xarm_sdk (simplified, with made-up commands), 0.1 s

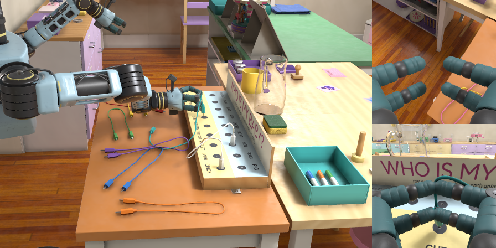R 689 -39 112, 97 -23 0, -23 -97 0, 0, tips 19 -5 109, 19 7 109, -19 6 107, -19 -5 107. L 592 481 237, 75 15 -64, 20 -98 0, 18, tips 19 17 109, 19 -17 109, -19 -17 109, -19 17 109. Base. Camera -73 -1308 696, 44 80 -42, 88 -47 2
right.set_servo_cartesian([689.4, -39.1, 111.9, 65.0, -89.8, 101.5])
right.set_gripper_position(0)
right.move_thumb(18.6, -4.9, 109.3)
right.move_index(18.6, 7.1, 109.2)
right.move_middle(-18.6, 5.8, 106.8)
right.move_ring(-18.6, -5.3, 106.9)
left.set_servo_cartesian([591.7, 481.1, 237.1, 179.9, -50.0, 11.6])
left.set_gripper_position(139)
left.move_thumb(18.6, 17.4, 109.1)
left.move_index(18.6, -17.1, 109.1)
left.move_middle(-18.6, -17.1, 109.1)
left.move_ring(-18.6, 17.1, 109.1)
base.move(0.0, 0.0, 0.0)

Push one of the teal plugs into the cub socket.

right.set_servo_cartesian([692.0, -39.5, 107.1, 75.8, -89.8, 90.7])
right.move_thumb(18.6, 1.4, 104.7)
right.move_index(18.6, -3.3, 101.7)
right.move_middle(-18.6, 0.1, 102.8)
right.move_ring(-18.6, 0.8, 102.5)
left.set_servo_cartesian([591.6, 480.9, 237.3, 179.9, -50.0, 11.6])
left.move_thumb(18.6, 17.2, 109.1)
left.move_index(18.6, -17.4, 109.2)
left.move_middle(-18.6, -17.4, 109.2)
left.move_ring(-18.6, 17.4, 109.2)
